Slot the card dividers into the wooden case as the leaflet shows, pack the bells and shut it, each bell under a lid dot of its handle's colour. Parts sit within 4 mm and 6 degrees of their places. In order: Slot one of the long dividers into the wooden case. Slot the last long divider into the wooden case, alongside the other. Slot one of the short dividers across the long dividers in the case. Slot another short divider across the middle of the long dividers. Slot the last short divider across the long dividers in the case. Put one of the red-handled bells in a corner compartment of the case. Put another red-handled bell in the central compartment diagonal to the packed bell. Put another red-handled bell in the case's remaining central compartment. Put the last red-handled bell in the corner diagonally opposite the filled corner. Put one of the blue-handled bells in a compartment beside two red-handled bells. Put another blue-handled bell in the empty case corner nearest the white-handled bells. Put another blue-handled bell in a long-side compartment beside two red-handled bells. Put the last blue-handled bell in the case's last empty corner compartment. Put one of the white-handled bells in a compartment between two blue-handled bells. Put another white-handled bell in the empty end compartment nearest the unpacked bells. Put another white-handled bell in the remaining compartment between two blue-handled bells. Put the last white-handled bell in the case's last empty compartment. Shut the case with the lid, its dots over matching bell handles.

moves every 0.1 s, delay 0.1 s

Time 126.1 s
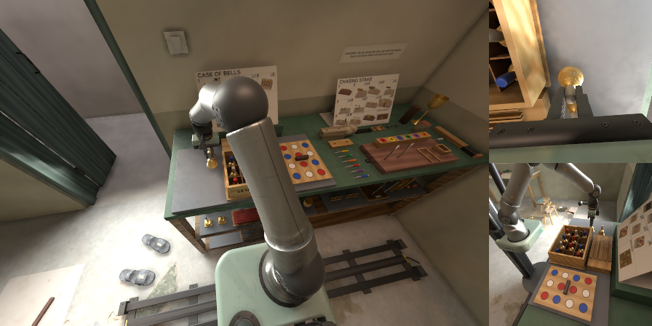C551 R460643384500600500401500483016e500537317

R515452501
R530464501
R543477501
R550491500
R551500501
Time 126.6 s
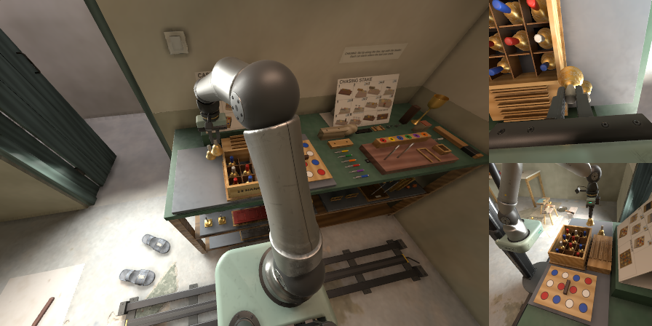C551 R476621384500600501401500483016e512527307

R551504501
R549504500
R538503500
R525502500
R512501501
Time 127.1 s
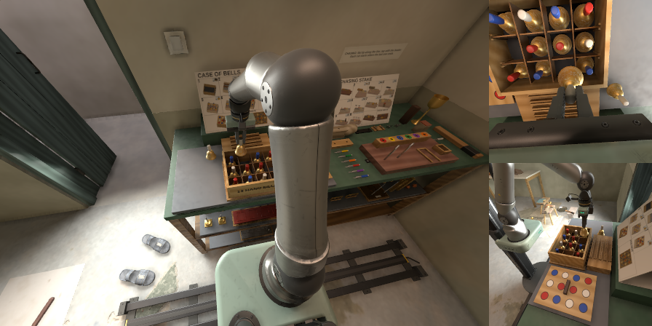C551 R500622384500600500401500483016e520524304

hold
hold
hold
R500509499
R500520499
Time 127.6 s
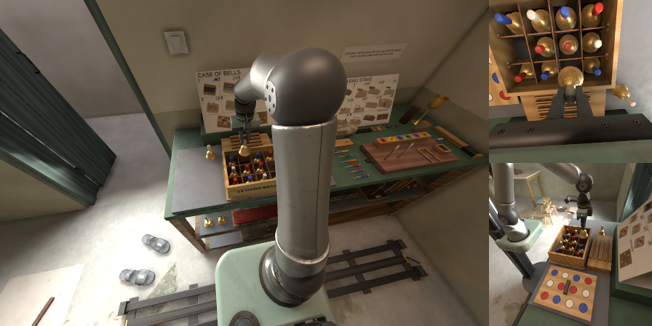C551 R502623384500600501401500483016e520524305

R500532500
R500541500
R500544500
R500540500
R500527500
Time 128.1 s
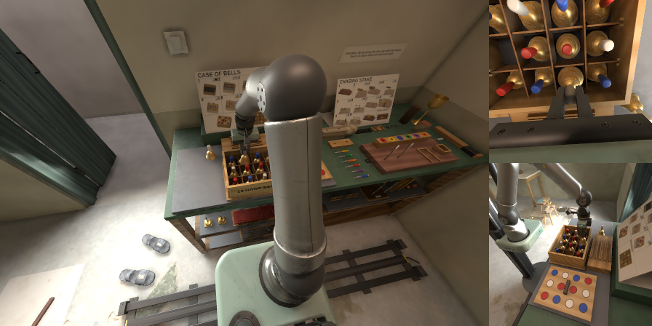C551 R502643384500600500401500483016e517530315

R500514500
hold
R500501500
R500500500
hold
R500500500499499500510
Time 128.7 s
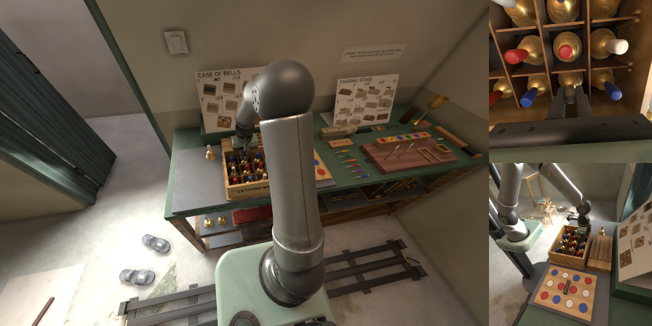C551 R502649384500600500401500483016e517531317

hold
R500499500500500500500
R500491500
R500480500
R496468502
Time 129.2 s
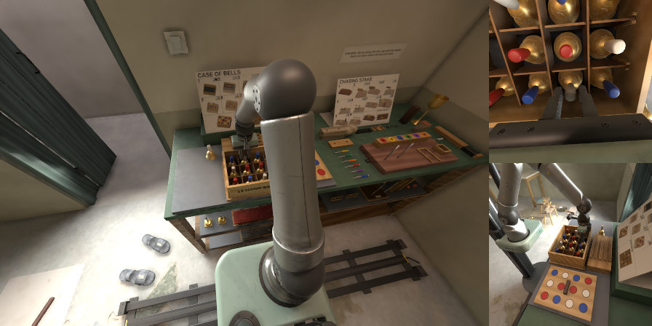C551 R502645384500600500402500483026e517530314

R489462505
R474474510
R460490516500500500514
R452501520
R450504520
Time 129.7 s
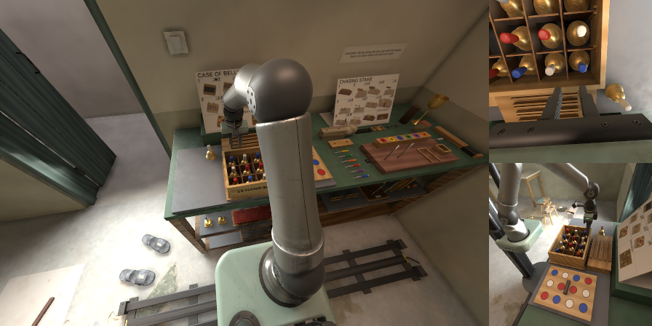C551 R489634389500600500402500483040e514530313

R450506520
R450507520
R451509519
R456512517
R471516512
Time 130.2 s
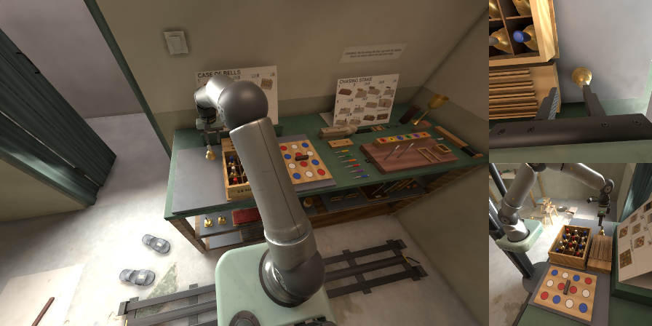C551 R459638402500600500402500483040e498546327

R487517506
R496510502
hold
R500500500
hold
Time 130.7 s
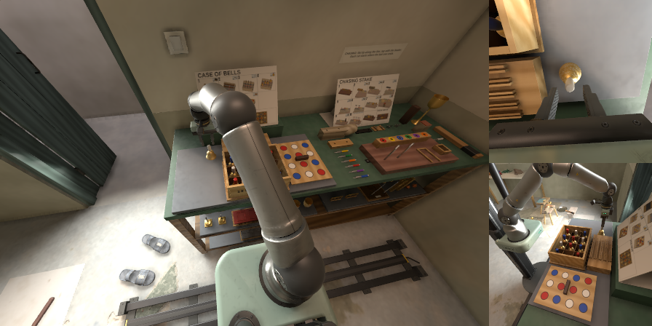C551 R456643403500600500402500483040e495550330

R501502500
R501510500
R501518499
R501519499
R500516500
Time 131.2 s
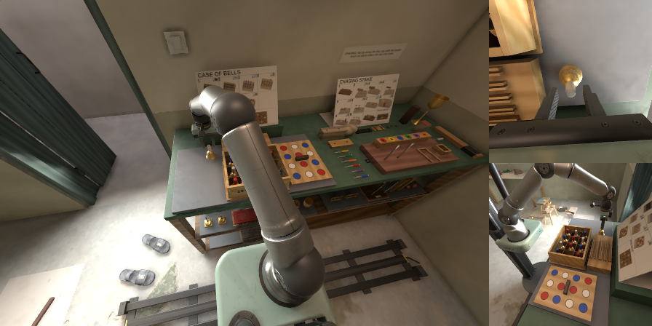C551 R456649403500600500402500483040e495552331

R500509500
hold
hold
R500500500500500500460
hold
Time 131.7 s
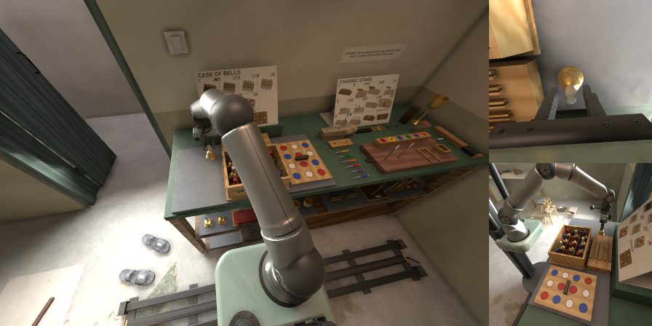C551 R456652403500600500402500483035e494553331

hold
hold
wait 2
R500490500
R500478500
R502463500
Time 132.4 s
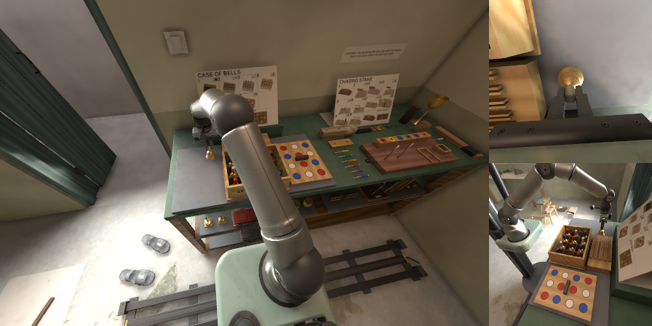C551 R456649403500600500402500483016e495551330

R506453498
R516450494
R527456490
R539469487
R547482484
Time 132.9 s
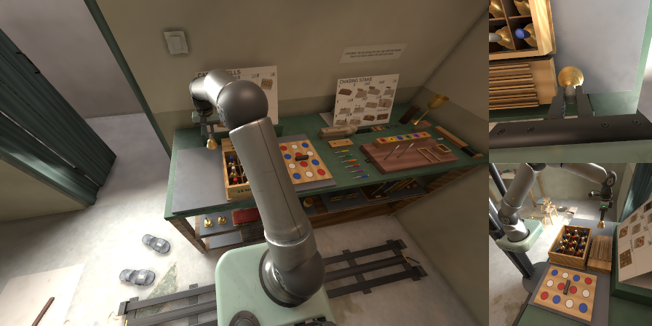C551 R465625400500600500402500483016e504538320

R550492482
R551497482
R552500482
R552500482
R551500482
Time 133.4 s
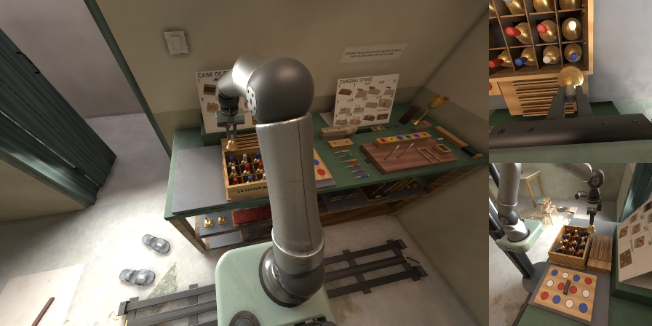C551 R491622390500600500402500483016e515528311

R552500482
R552500481
R551500482
R551501482
R549501483
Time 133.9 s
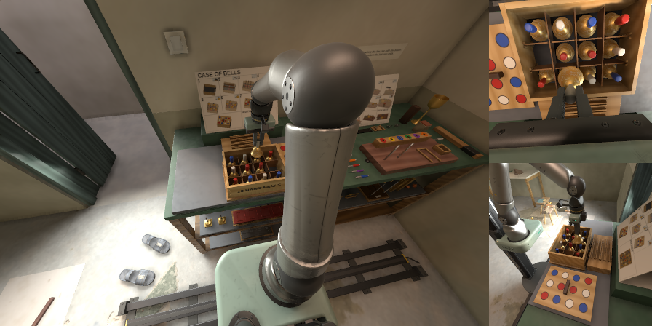C551 R522622379500600500402500483016e528521298

R538500487
R525500491
R512500496
hold
hold
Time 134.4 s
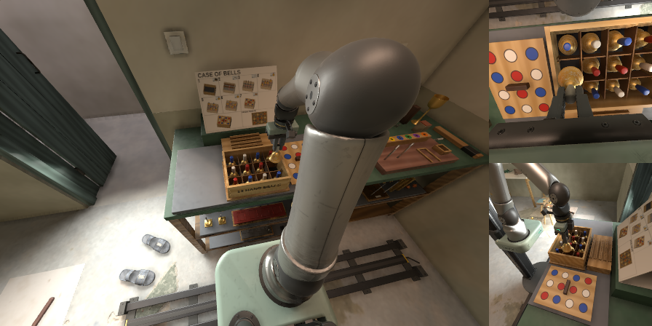C551 R537623373500600500402500483016e531520295

hold
R500509500
R501520500
R501532500
R500540500
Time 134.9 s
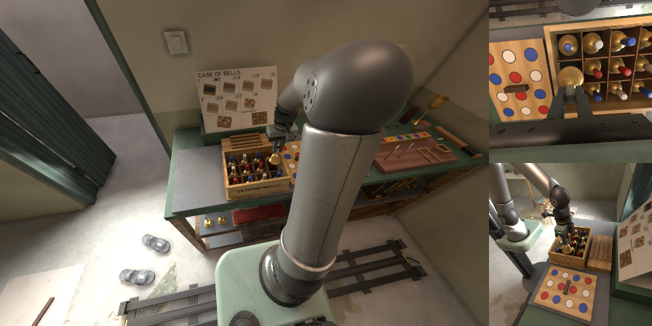C551 R537627373500600500402500483016e531520297

R500544500
R500540500
R500527499
R500513499
R500504500
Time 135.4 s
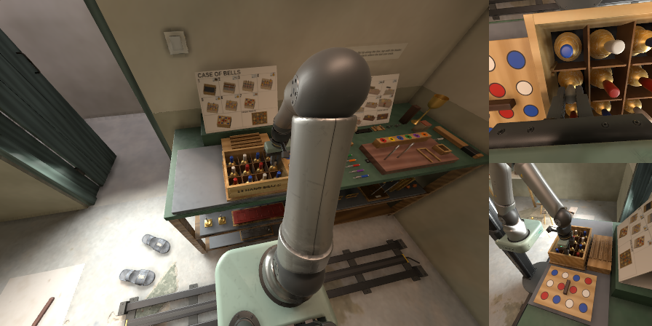C551 R537649373500600500402500483016e530526310

hold
R499500500
hold
R500500500
hold
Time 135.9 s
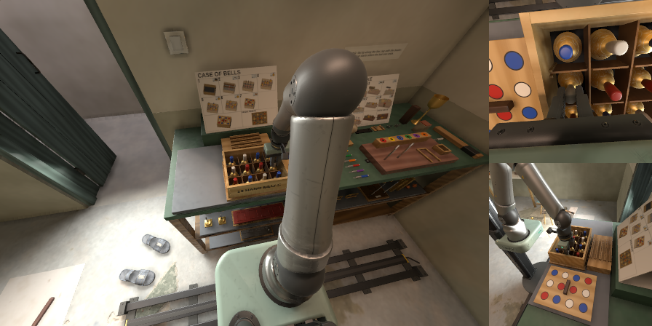C551 R537649373500600500402500483016e530526310

R500500500500500500510
hold
hold
hold
R500495500
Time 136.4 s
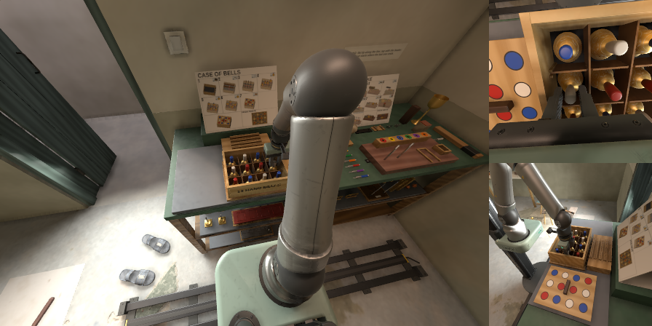C551 R537649373500600500402500483026e530526310

R500487500
R500481500
R500481500
R501482501500496500500
R502482501500491500500
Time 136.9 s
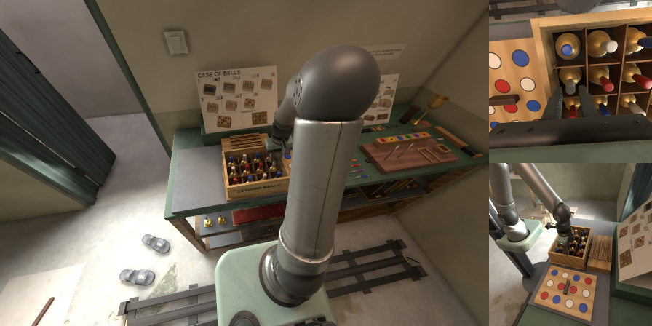C551 R537640373500600500402500480026e531523304

R506483503500487500500
R510486505499483500500
R516490508499482500500
R521495511500482500500
R524499512500482500518
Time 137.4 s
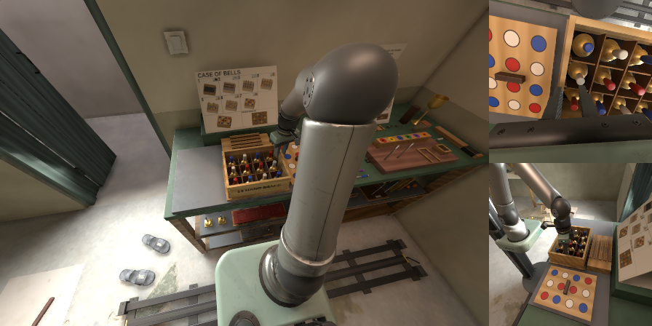C551 R544633377500600500413500451026e534523303

R526501512500482500500
R527501513500482500500
R527501513500482500500
R526501513500482500500
R526501513500482500500e509507512
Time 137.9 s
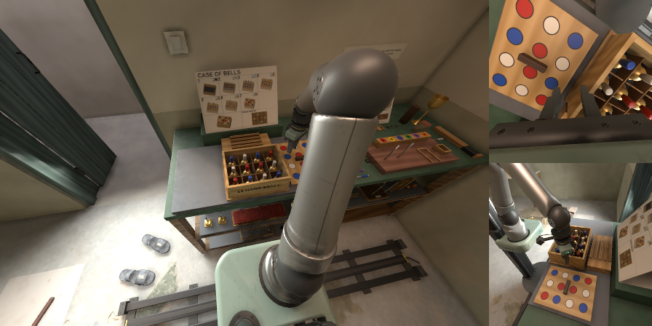C551 R559634384500600499435500424044e541526310

R525503513501482500500
R523505512501482500500
R522507510500482500500
R519509509500482500500
R516512508500482500500
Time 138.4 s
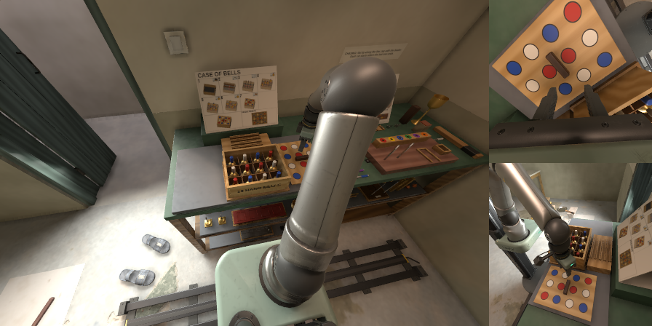C551 R571636389500600499462499407044e546530315

R514514507500482500500
R511517506501482500500
R509520504501482500500
R506522503500482500500
R504524502500483499500
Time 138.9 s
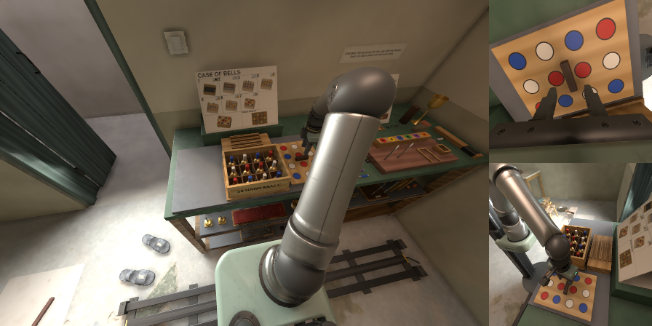C551 R578647393500600500500500400044e554537322

R501521501500486500500
R501515500500490500500
R500509500501494500500
hold
hold
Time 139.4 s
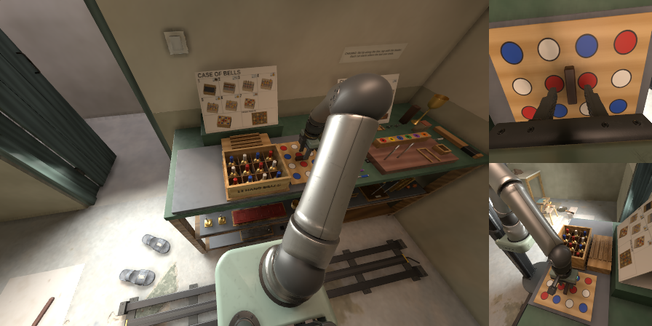C551 R578654393500600500517500401044e557540325

R501500500
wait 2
R500508500
R500516500
R500517500
R500513500
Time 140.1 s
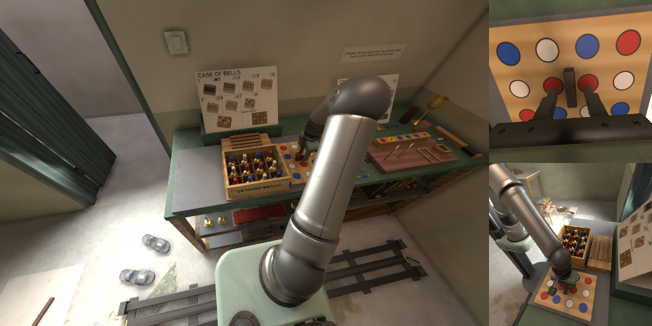C551 R578659393500600500517500401044e558542327

R500507500
R500503500
hold
R500500500500500500460
R500500500500500500460
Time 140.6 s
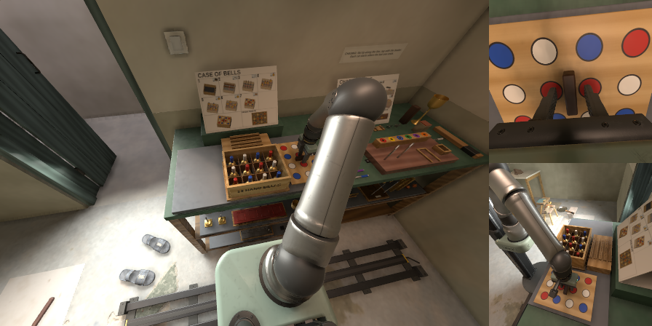C551 R578662393500600500517500401044e558543328

R500500500500500500462
hold
hold
hold
R500491500
R500480500
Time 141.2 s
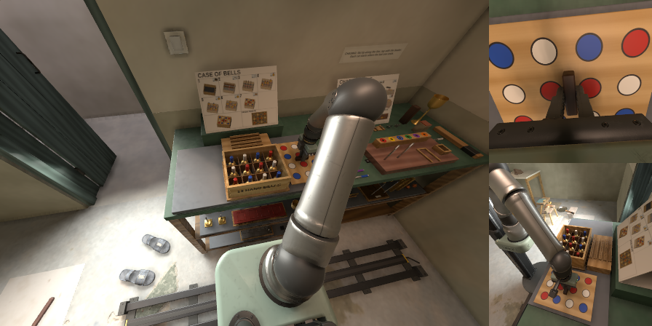C551 R578660392500600500517500401018e558542327

R500465500
R501453500
R500450500
R497454499500502500500
R490465497500507500500
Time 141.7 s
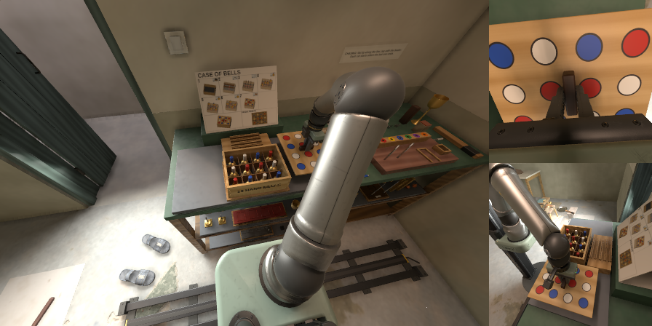C551 R578637392500600500516500401018e554533317

R482476493499512500500
R477489491499515500500
R475497491500517500500
R474499490500518500500
R474500490500518500500
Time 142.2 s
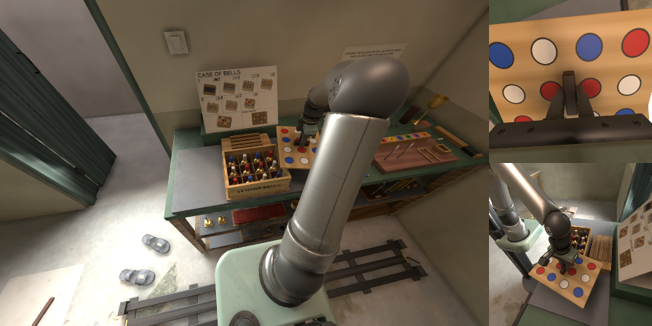C551 R565631388500600500486500401018e546528311

R474500490500518500500
R474500490500517500500
R474500490500517500500
R474500491500517500500
R474500490499517500500
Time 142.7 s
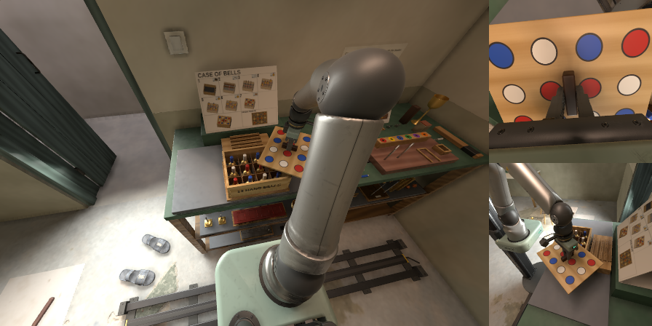C551 R552632383500600500456500410018e540525308

R474500490499518501500
R474499490500518501500
R474499490500517500500
R474500490500517500500
R474500490500518500500
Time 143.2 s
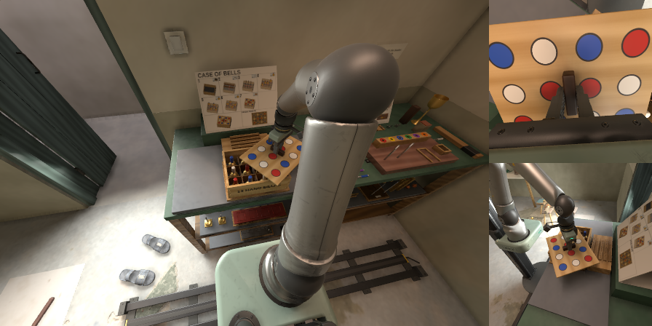C551 R536632377500600500425500433018e533523302

R474500490500518500500
R474500491500517500500
R474500491500517500500
R474500490500518500500
R475500490500518500500
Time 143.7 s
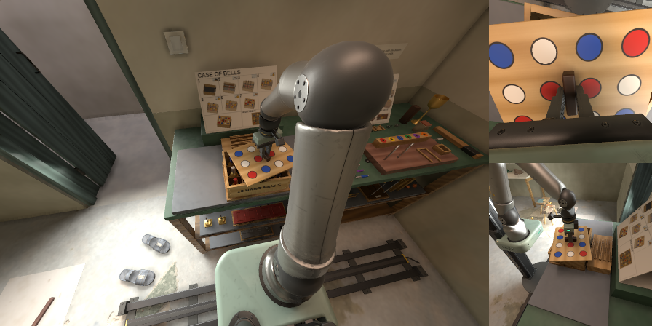C551 R521632372500600500407500463018e528521299

R477500491500516501500
R482500493500511501500
R489499496500507500500
R495499498500504500500
hold
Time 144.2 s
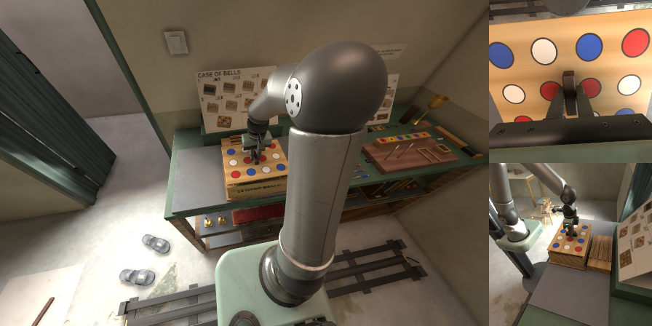C551 R513633369500600500402500482018e526521297

R500499500
hold
hold
R500503500
R500506500
R500507500
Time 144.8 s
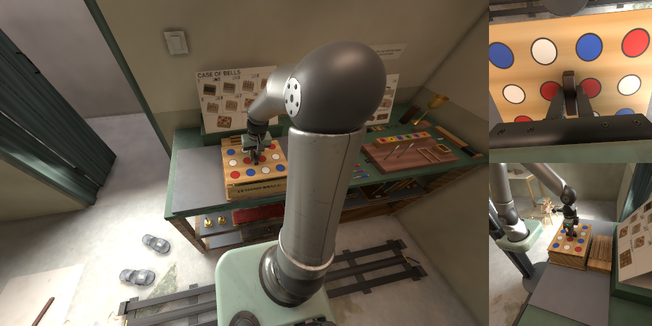C551 R513634369500600500402500483018e525521298

R500507500
R500507500
R500506500
R500503500
hold
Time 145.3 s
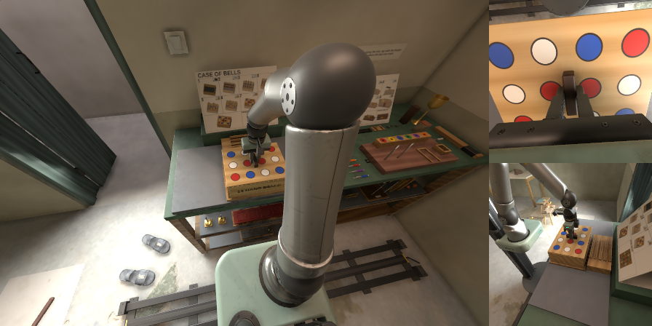C551 R513638369500600500402500483018e525522300

hold
R500501500500501500526
hold
R500500500500500500500
hold
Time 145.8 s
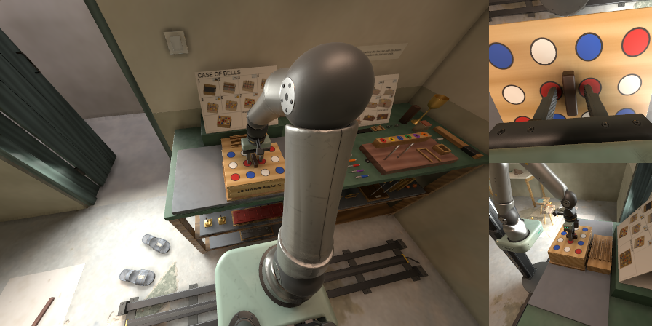C551 R513638369500600500401500483044e525522300

R500494500
R500485500
R500472499
R500457500
R500455500
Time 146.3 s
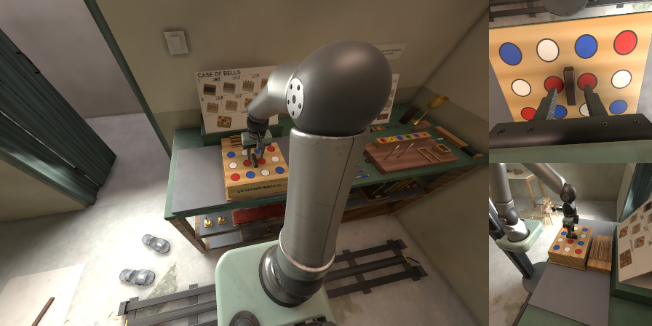C551 R513625369500600500401500483044e526519293

R500466500
R500481500
R500492500
hold
hold
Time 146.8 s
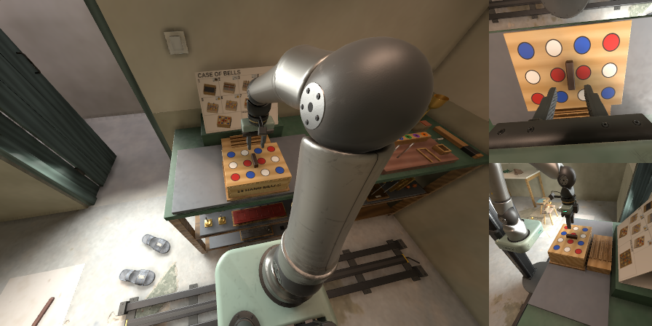C551 R513615369500600500401500483044e527518288

hold
hold
hold
hold
hold
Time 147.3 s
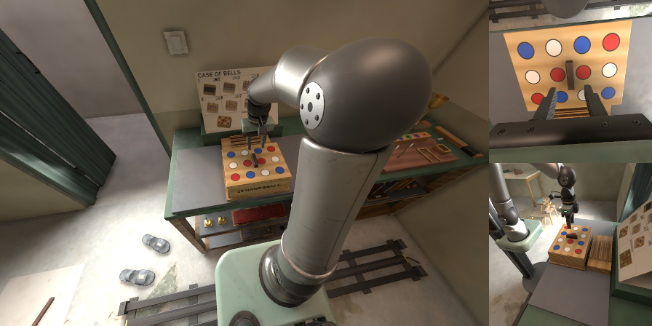C551 R513615369500600500401500483044e527518288

hold
hold
hold
hold
hold
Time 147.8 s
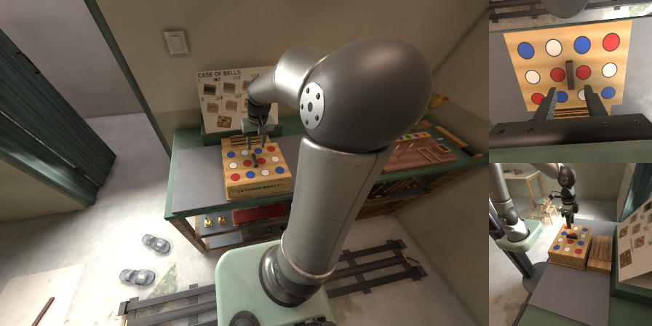C551 R513615369500600500401500483044e527518288

done
